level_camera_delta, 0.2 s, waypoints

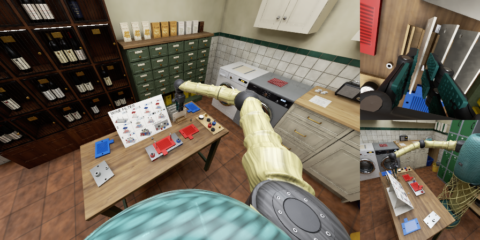R -2 680 835, 0 100 0, -55 0 83, 18. Base. Camera 817, 0 70 71, 100 0 0

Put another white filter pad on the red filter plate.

R499520501 B500500500
